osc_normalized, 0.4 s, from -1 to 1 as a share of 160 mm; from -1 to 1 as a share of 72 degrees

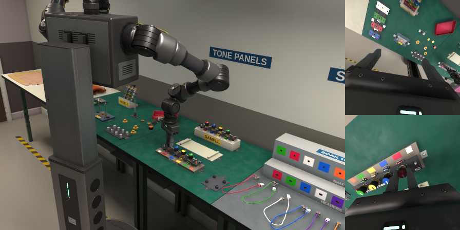R 290 -256 63, 0 0 -100, 52 85 -1, 22. L 564 386 521, 0 0 -100, 0 -100 0, 110. Base. Camera -901 -885 778, 82 43 -38, 47 -88 3

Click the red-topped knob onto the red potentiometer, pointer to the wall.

[0.000, 0.001, -0.018, 0.000, 0.000, 0.000, 0.34, 0.000, 0.000, 0.000, 0.000, 0.000, 0.000, -1.00, 0.000, 0.000, 0.000]
